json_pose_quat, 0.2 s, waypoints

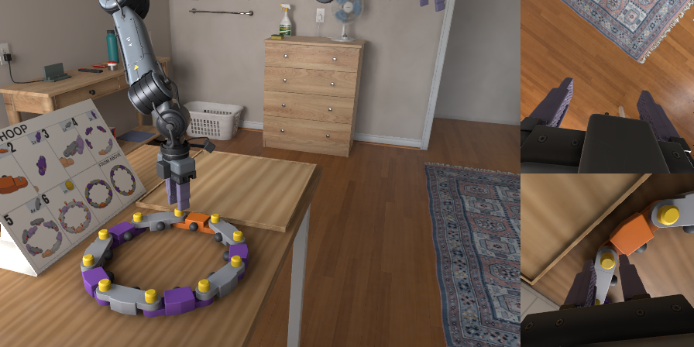R 190 -548 64, 0 0 -100, 92 -39 0, 34. L 640 354 513, 21 28 -94, 57 -81 -11, 94. Base. Camera 762 -1337 561, -37 84 -40, 91 41 2
{"right": {"position": [0.190, -0.548, 0.064], "rotation": [0.002, -0.833, -0.553, 0.000], "gripper": 0.034}, "left": {"position": [0.640, 0.354, 0.513], "rotation": [0.103, -0.942, -0.286, -0.144], "gripper": 0.094}, "base": [0.000, 0.000, 0.000]}

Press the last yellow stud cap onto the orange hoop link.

{"right": {"position": [0.190, -0.549, 0.107], "rotation": [0.001, -0.833, -0.554, 0.000], "gripper": 0.068}}
